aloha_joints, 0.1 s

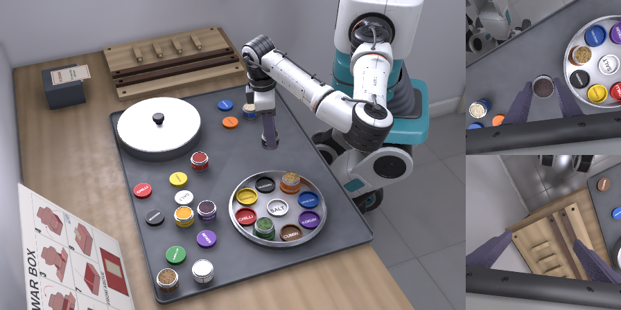R joints 124 17 -106 68 -59 98 -132, 514 -107 253, 0 0 -100, 0 100 0, 128. L joints 86 96 -74 128 104 -105 47, 260 398 99, -14 -4 -99, -22 98 -1, 45. Torso joints 273. Base. Camera 100 1378 983, 19 -69 -69, -97 -25 -1
[1.496, 1.677, -1.286, 2.235, 1.821, -1.826, 0.817, 0.35, 2.158, 0.305, -1.847, 1.184, -1.023, 1.707, -2.302, 1.00, 0.273, 0.000, 0.000, 0.000]

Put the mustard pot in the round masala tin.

[1.529, 1.765, -1.333, 2.137, 1.768, -1.849, 0.622, 0.27, 2.163, 0.302, -1.853, 1.182, -1.017, 1.706, -2.305, 1.00, 0.272, 0.000, 0.000, 0.000]
